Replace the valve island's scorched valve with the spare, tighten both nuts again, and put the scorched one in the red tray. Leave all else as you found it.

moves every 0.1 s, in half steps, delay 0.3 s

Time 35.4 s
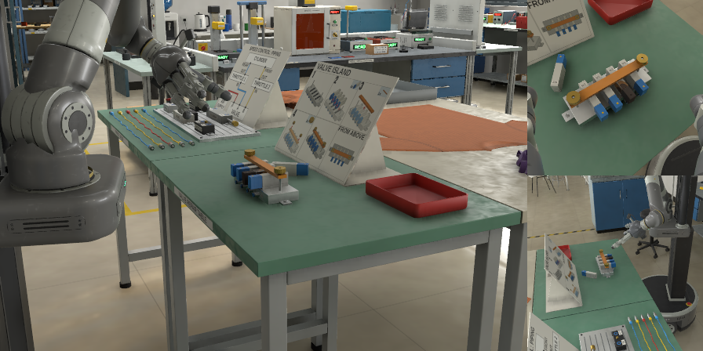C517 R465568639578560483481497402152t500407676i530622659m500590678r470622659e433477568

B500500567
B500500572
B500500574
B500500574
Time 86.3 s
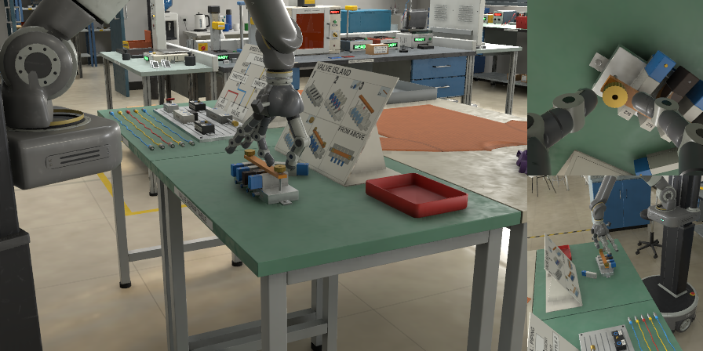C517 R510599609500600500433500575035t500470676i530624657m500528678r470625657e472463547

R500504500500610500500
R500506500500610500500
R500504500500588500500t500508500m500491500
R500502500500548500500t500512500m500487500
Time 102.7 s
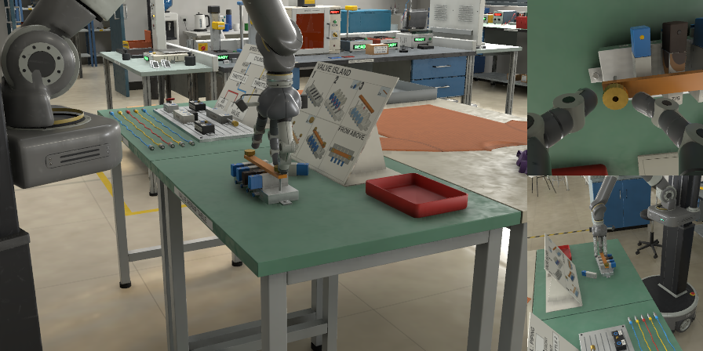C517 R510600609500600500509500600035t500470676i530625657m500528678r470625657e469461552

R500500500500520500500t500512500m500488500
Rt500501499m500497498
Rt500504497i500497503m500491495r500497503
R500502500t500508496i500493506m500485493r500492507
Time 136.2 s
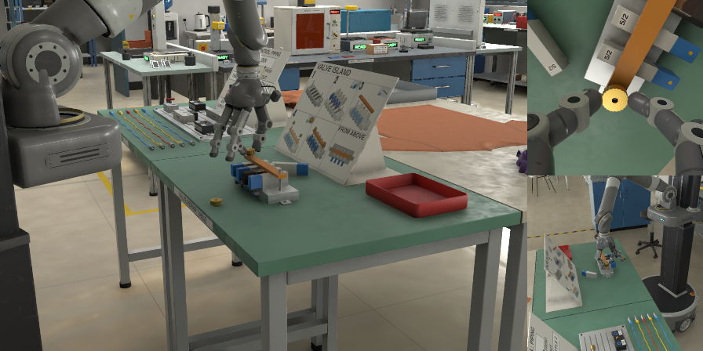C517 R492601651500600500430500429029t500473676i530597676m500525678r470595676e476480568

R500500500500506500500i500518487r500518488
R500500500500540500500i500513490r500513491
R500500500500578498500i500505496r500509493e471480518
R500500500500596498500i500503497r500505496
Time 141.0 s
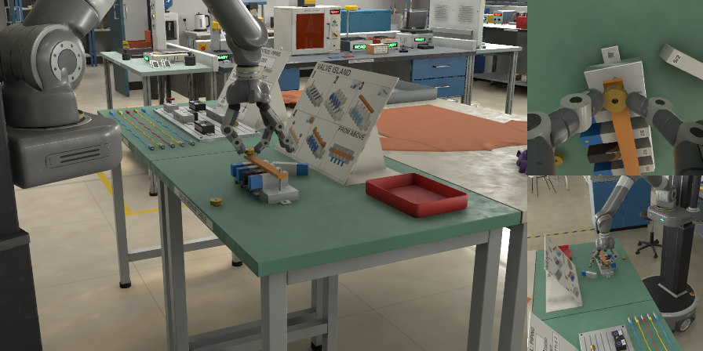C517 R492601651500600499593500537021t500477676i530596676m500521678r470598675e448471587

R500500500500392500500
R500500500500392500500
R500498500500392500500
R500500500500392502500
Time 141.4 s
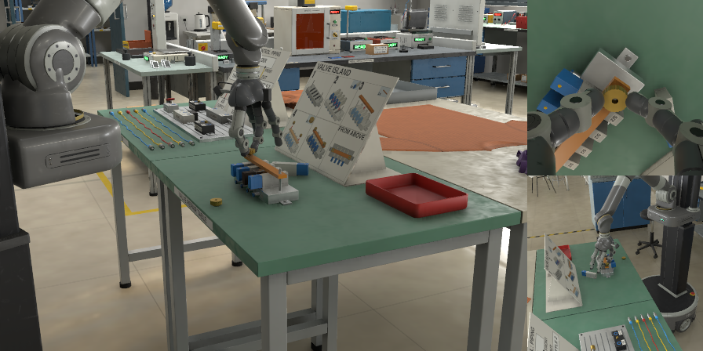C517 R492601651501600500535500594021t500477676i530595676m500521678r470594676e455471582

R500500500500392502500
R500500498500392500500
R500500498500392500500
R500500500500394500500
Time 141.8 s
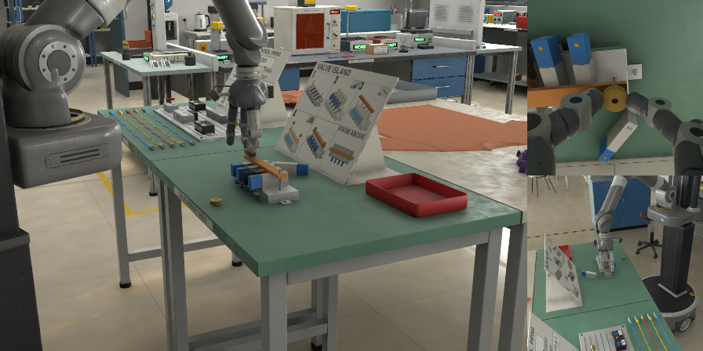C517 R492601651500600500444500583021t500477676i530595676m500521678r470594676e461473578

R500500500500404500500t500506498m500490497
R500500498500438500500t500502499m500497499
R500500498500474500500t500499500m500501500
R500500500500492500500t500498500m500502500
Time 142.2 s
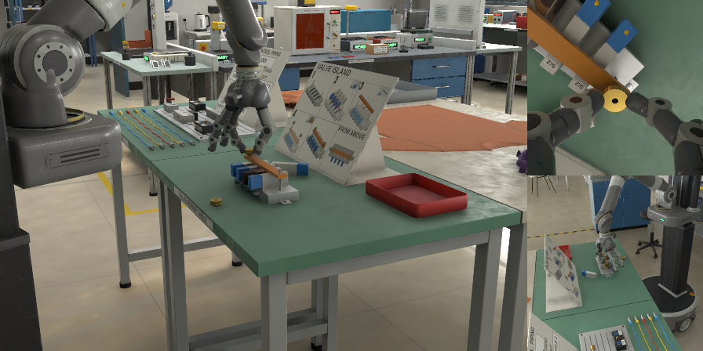C517 R492601651500600500404500528021t500477676i530595676m500521678r470594676e467474574

Rt500496500m500503500
Rt500495500i500502499m500504500r500502499
Rt500495500i500515492m500504500r500516492
Rt500497500i500519489r500520489
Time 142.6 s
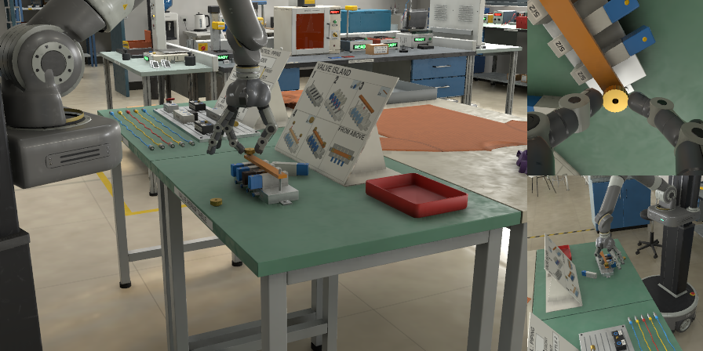C517 R492601651500600500401500516026t500475676i530595676m500524678r470594676e468475574

Ri500519488
R500502500i500516489r500516489
R500504500t500507500i500512490m500492500r500513490
R500504500t500512500m500488500
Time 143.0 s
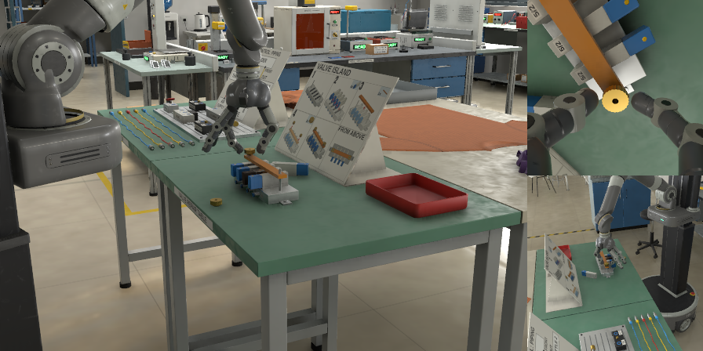C517 R492601651500600500401500516034t500470676i530615665m500528678r470613666e468475574

Rt500512500m500488500
Rt500501500i500501499m500498499r500502498
Rt500502498i500498502m500493496r500500499
Rt500506496i500495505m500487494r500496503
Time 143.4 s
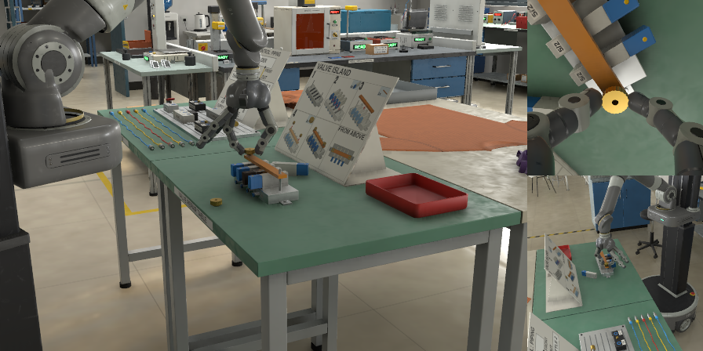C517 R492601651500600500401500517022t500477677i530624657m500522679r470622660e468475574

Ri500492506r500493506
R500500498500482500500t500509497i500492506m500486495r500494505
R500500498500442500500i500492506m500487496r500495503
R500498500500412500500i500492505r500496503
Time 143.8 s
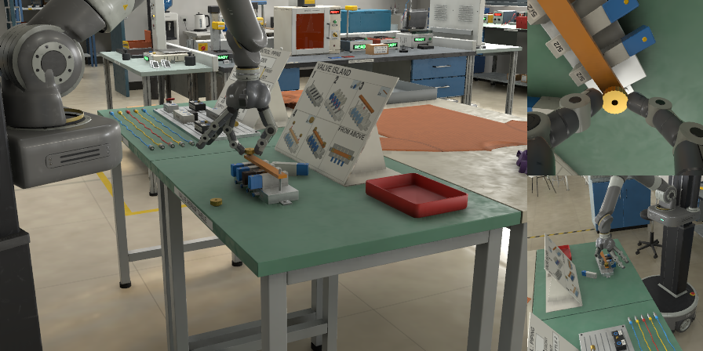C517 R492601651500600500401500515021t500476675i530618663m500521678r470614666e468475574

R500498500500404500500i500492505r500498501
R500498500500418500500i500492505r500501499
R500498500500448500500i500492505
R500496500500470500500i500492504m500486495r500497502
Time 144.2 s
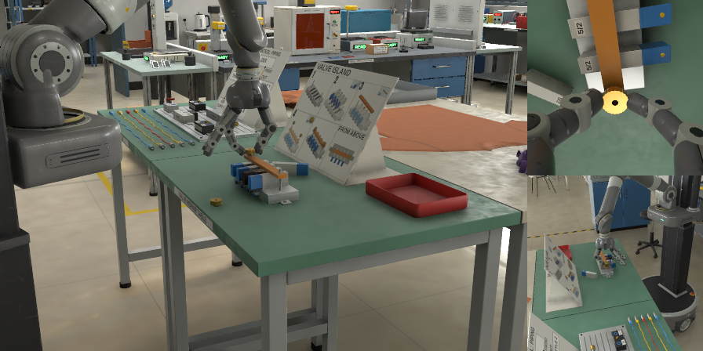C517 R492601651500600500412500453021t500477675i530608669m500521678r470608670e471477572

R500494500500478500500i500492504r500495503e510504491
R500492500500482500500i500493504
R500490500500486500500
R500490500500492500500
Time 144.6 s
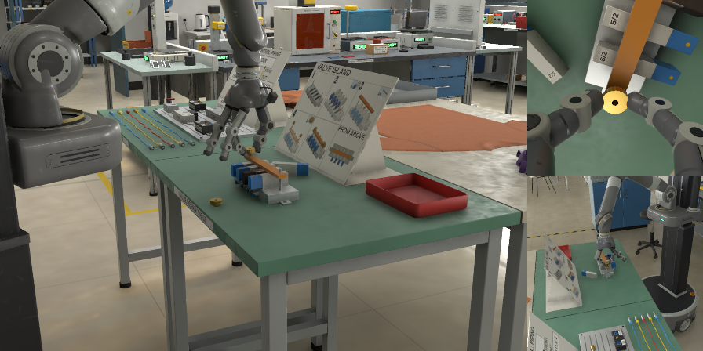C517 R492601651500600500425500434021t500477675i530600673m500521678r470606672e474478570

R500488500i500498501r500498501
R500488500
hold
Rr500498501
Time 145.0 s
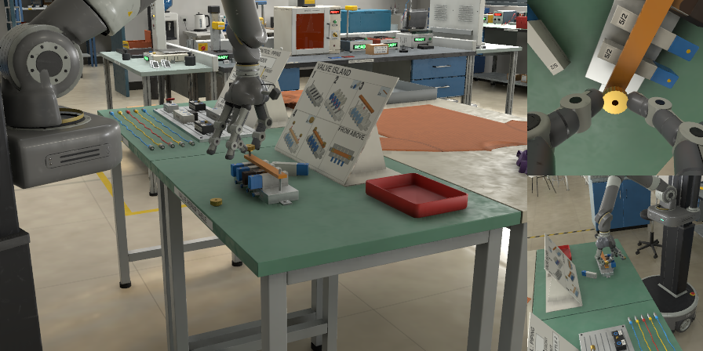C517 R492599651500600500430500429021t500477675i530595676m500521678r470603673e474477569

hold
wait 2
R500492498
R498484498r500498501
R489480492
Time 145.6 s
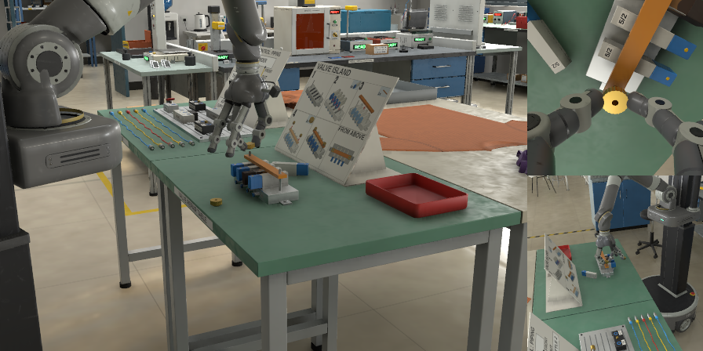C517 R491598651500600500429500429021t500477675i530595676m500521678r470600674e474477569

R478484484
R458498469500504500500
R440514458500506502500
R429528450500508502500
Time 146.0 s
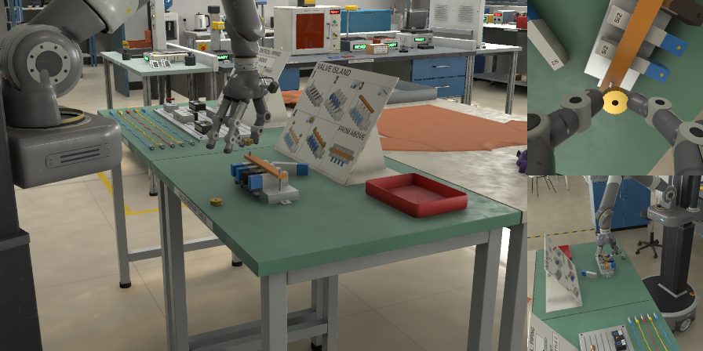C517 R488594649500600501429501429021t500477675i530595676m500521678r470599675e472473567

R426536445500508500500
R426540445500508500500
R429540448498506502500
R442548458498504502500
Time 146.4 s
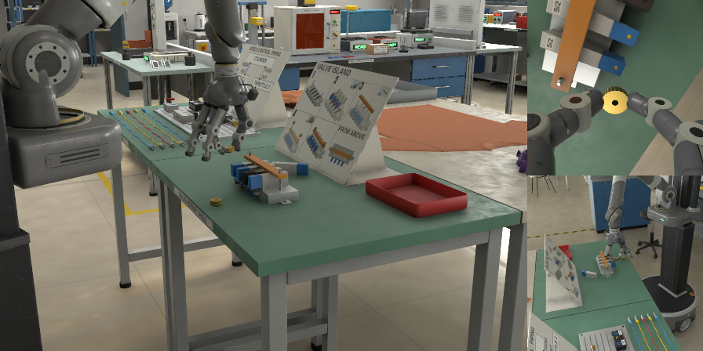C517 R475600639500600501425501433021t500477675i530595676m500521678r470599675e468467563

R458552471500504500500
R476552484
R491546494t500506498m500490496
R498534498t500502499m500496499
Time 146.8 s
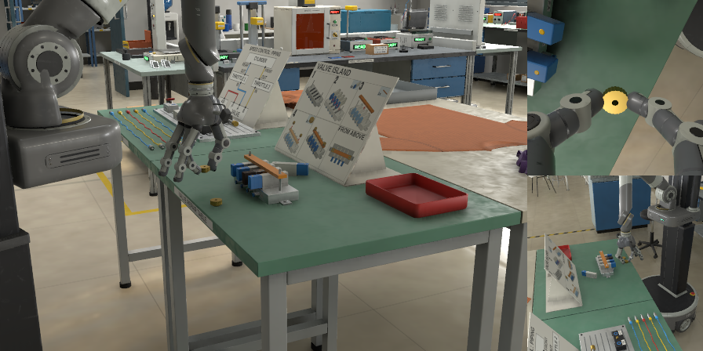C517 R462610629500600500423500437021t500477675i530595676m500521678r470599675e465466566

R502518500t500499500m500501500
Rt500498500m500502500
Rt500497500m500503500
Rt500496500m500504500
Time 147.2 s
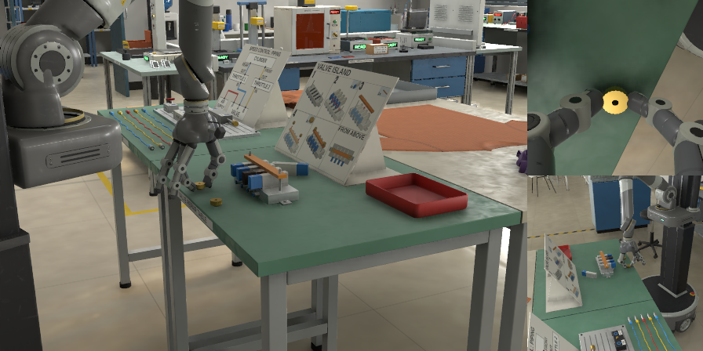C517 R461618629500600500422500437023t500476675i530595676m500522678r470599675e466470570

Rt500493500i500515492m500507500r500513492
Ri500517491r500519488
Ri500520487r500520487
Ri500515489r500513490
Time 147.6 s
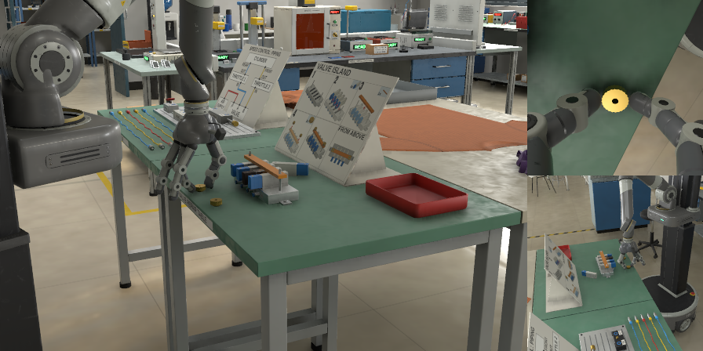C517 R461618629500600500423500437034t500470676i530602673m500528678r470605672e466470570

R500494500i500513490r500507494
R500484498r500505496
R510466500500502500500
R528444501500506500500i500501499r500504496
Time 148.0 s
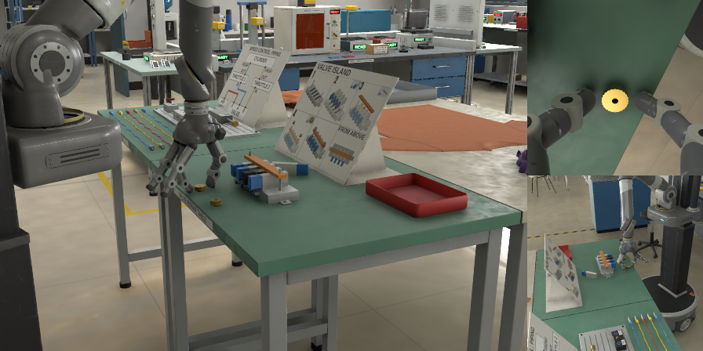C517 R461618629500600500423500437039t500468676i530620661m500530678r470619662e466470570

R551428500500510500500t500501500m500497499
R573424502500514502500t500504499i500497502m500492498r500498501
R591434503500516502500t500501500i500501499m500498499r500501499
R605452503500518500500t500504499i500498502m500494499r500498502
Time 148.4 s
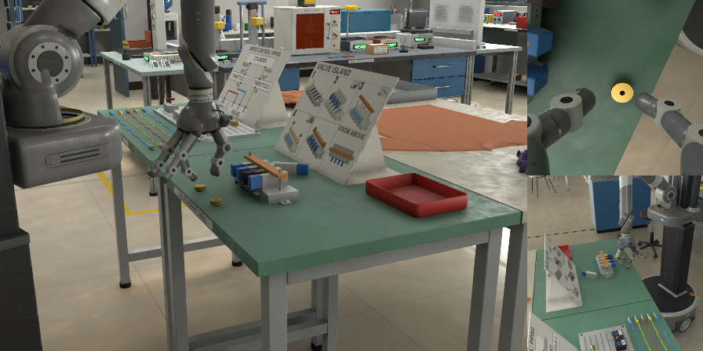C517 R467606629500600500420501440039t500468675i530624658m500530678r470624658e465464562

R605478503500520500500t500500501i500502498m500503501r500502498
R599500504500520500500i500501499
R581512503500516500500
R553516500498510500500
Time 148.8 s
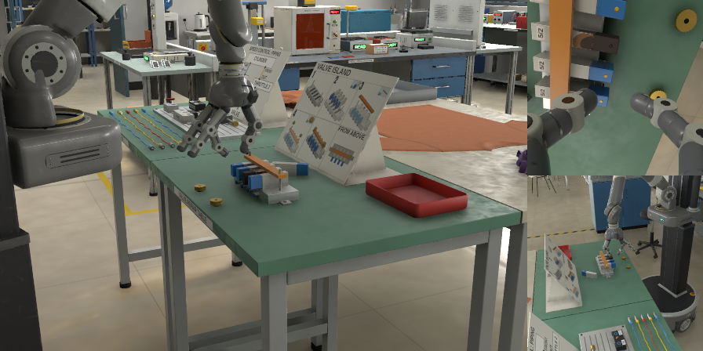C517 R488595630500600501413500451031t500470675i530623659m500525677r470623658e470464555

R526512500
R510504502
hold
hold
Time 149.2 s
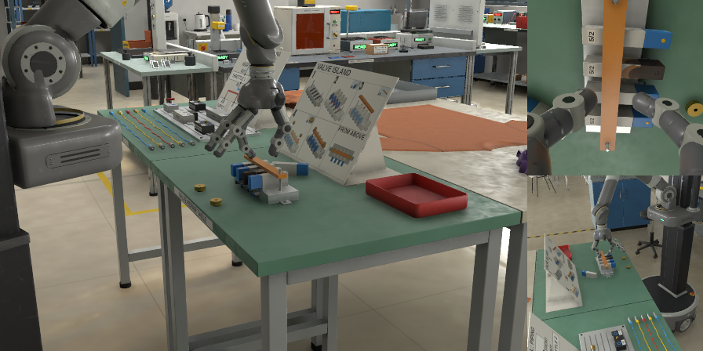C517 R501598630499600500409499459035t500469676i530624657m500528678r470624657e475469556

hold
R500510500502502498500
R498520500
R498530500
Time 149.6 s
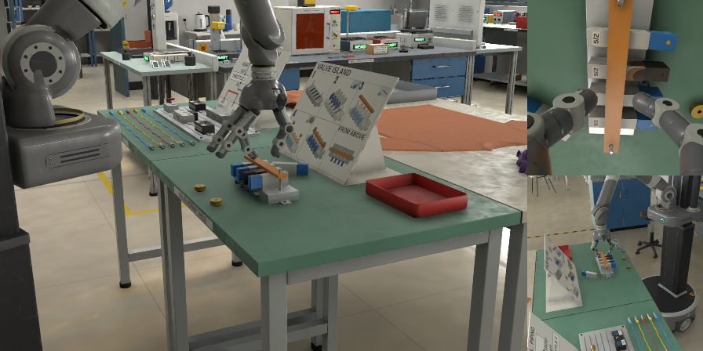C517 R501598630500600500409500459035t500469676i530624657m500528678r470624657e475469556

R500532502t500505500m500497500
R500524500m500496500
R500512500t500505500m500496500
Rt500505500m500496500
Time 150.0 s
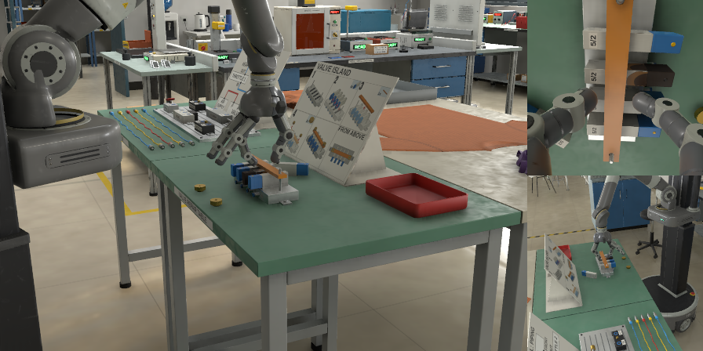C517 R501605630500600501408500460032t500471676i530624657m500527678r470624657e476472558

Rt500505500m500496500
Rt500505500m500496501
Rt500505500m500496501
Rt500506500m500495500
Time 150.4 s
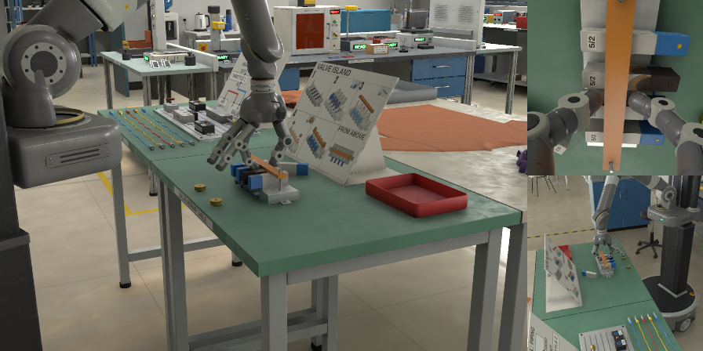C517 R501606630500600501409501460024t500476676i530624657m500523678r470624657e477473558

Rt500502499m500497499
Rt500506497i500497503m500491496r500498502
Rt500510496i500493506m500484494r500495504
Rt500512495m500482492r500493506
R500500500t500510497i500492506m500485495r500492506
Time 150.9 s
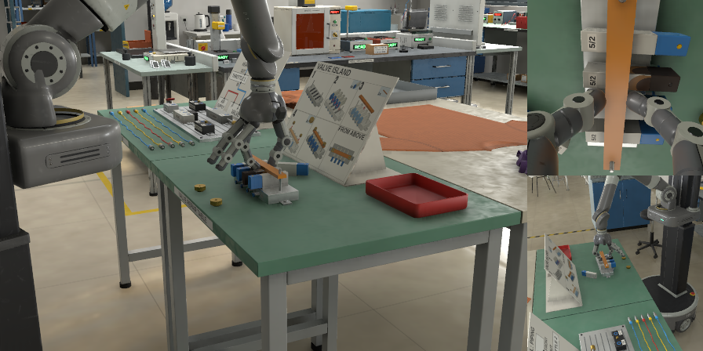C517 R501606630500600501408500460018t500479676i530623658m500520678r470624657e477473558

Rt500506498i500492506m500491497r500492506
Rt500505498i500492506m500492497r500492506
Ri500492505m500492497r500492505
R500496500i500492505r500492505
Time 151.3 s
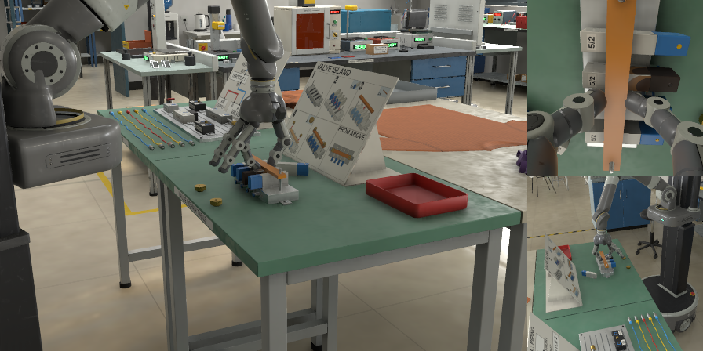C517 R501606630500600501408501460017t500479676i530613666m500520678r470614665e477473558

R500490500i500493504r500492505
R500480500i500493504r500494504
R500472500r500494504
R500462500i500496502m500491497r500494503
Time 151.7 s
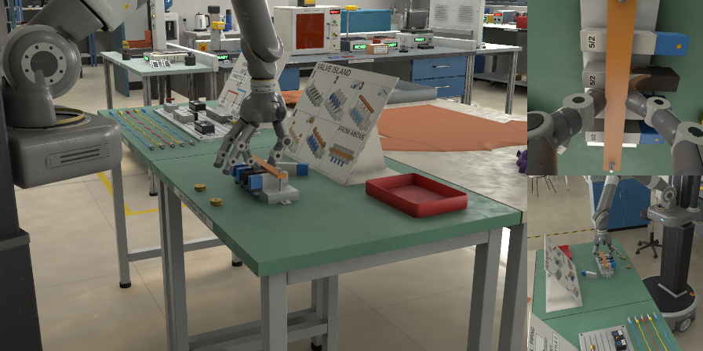C517 R501604630500600501408500460018t500479676i530604672m500520678r470605671e476472558

R496456499t500507498i500496502m500489496r500494503
R490456496t500508497i500496502m500487495r500495502
R479466491t500509497i500496502m500485495
R460490481t500510496m500484494r500498501
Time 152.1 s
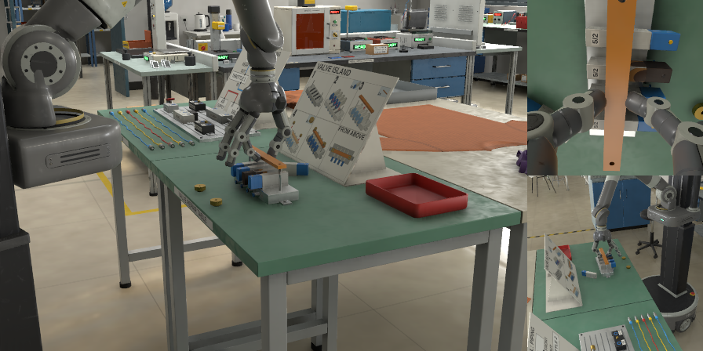C517 R501597630500600501409501460017t500479676i530599674m500520678r470599674e474468556

R441514474t500511496i500498501m500482493
R430532470t500512496r500499501
R422542467
R421546465i500499500
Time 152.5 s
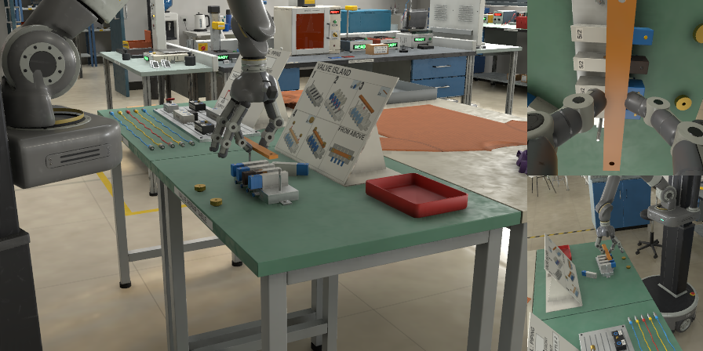C517 R492595626500600501408501460017t500479676i530596676m500519678r470596676e470463553

R422546467
R432548471
R447550477
R466548484
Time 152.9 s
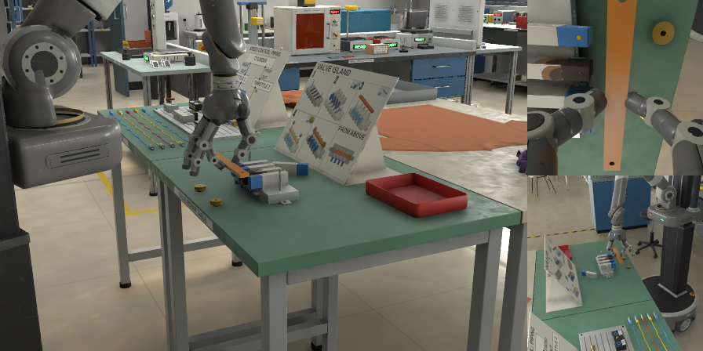C517 R475605619501600501408501460016t500480676i530594676m500519678r470595676e465460555

R481540491500502500500t500507498m500488496
R494526497t500502499m500497499
R498514500t500499500m500501500
Rt500498500m500502500
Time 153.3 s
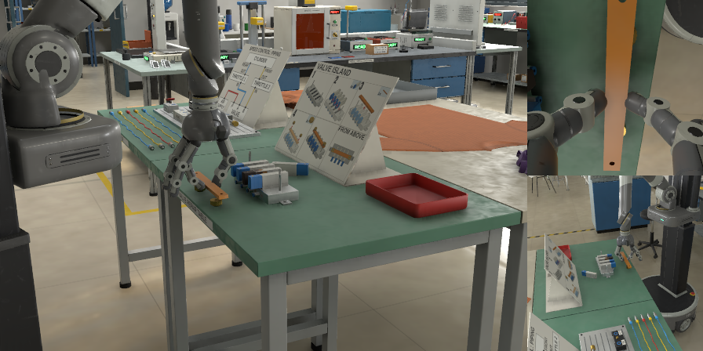C517 R467615615501600501408501460017t500480676i530595676m500519678r470595676e464463562

Rt500497500m500503500
Rt500494500i500504498m500505500r500504498
Rt500491500i500516492m500507500r500516491
Rt500493500i500517491m500505500r500517491
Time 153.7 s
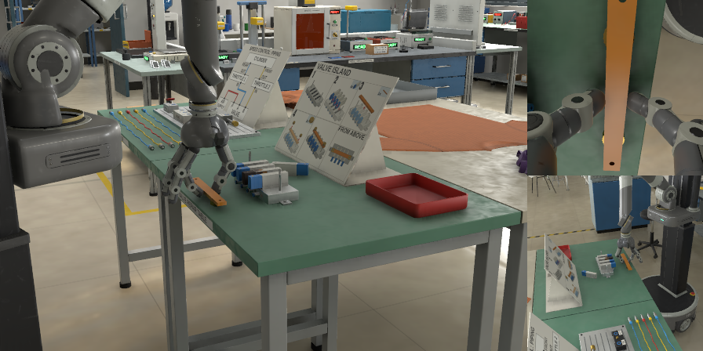C517 R467617615501600501408501461023t500477676i530595676m500523678r470595676e465464563

Ri500516490r500516490
Ri500514490r500515489
R500492500i500513490r500512491
R500482500
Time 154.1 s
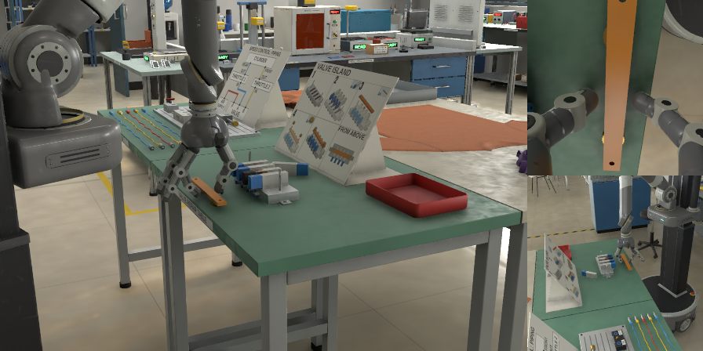C517 R467617615501600501408501461035t500470676i530611668m500528678r470612667e465464563

R500464500i500504496r500504497
R502446498
R508442499502500502500i500502498
R514450502504500503500t500499500i500503497m500501500
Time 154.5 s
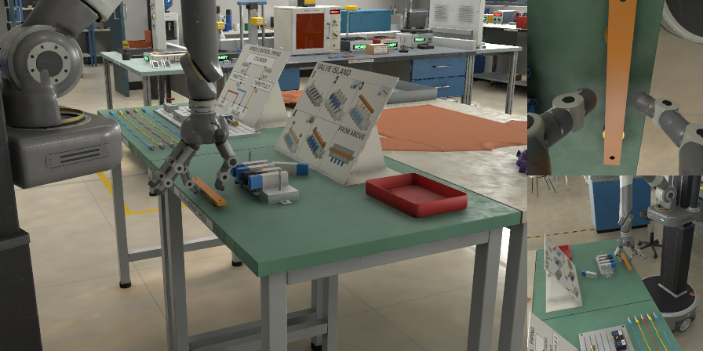C517 R467613616501600501408501461036t500469676i530623658m500528678r470623659e464461560

R526464504508500503500t500491500i500503497m500510500
R533478507511500506500t500482500i500505496m500518500
R536488506513500508500t500476500m500524500
R538492506513500506500t500472500i500504496m500527500
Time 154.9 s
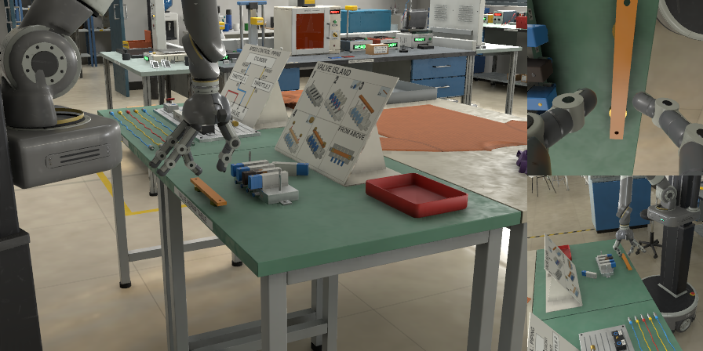C517 R471601616499600505408501460045t500465676i530621661m500533678r470624657e462456551

R539492508513500506500t500474499i500501499m500524499
R537492508513500506500t500482499m500516499
R538494506513500506500
R538492506513500504500
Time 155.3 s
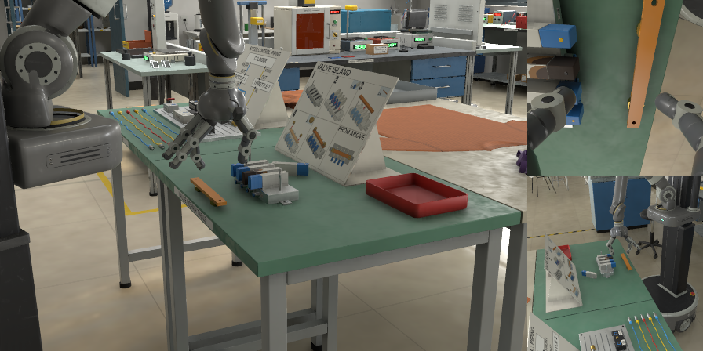C517 R478599618495599514408500460098t500439677i530625657m500561679r470624657e469458543

R537492508515500507500
R539492508515500507500t500499500
R539494506513500506500
R537492508513500504500
